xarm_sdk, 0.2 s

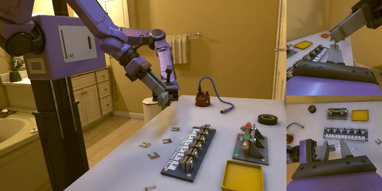R 552 -96 176, 65 18 -74, 26 -97 -1, 37. L 547 -82 131, 27 -96 0, -96 -27 -1, 0. Camera 827 -672 328, -49 83 -26, 87 49 -9
right.set_servo_cartesian([552.2, -96.0, 176.4, -179.5, -42.1, 14.5])
right.set_gripper_position(335)
left.set_servo_cartesian([546.6, -81.7, 130.6, -86.5, -89.5, -168.1])
left.set_gripper_position(4)

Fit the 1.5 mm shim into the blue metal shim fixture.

right.set_servo_cartesian([552.2, -96.0, 176.4, -179.5, -42.0, 14.5])
right.set_gripper_position(1)
left.set_servo_cartesian([546.6, -81.8, 130.5, -48.3, -89.7, -206.2])
left.set_gripper_position(0)
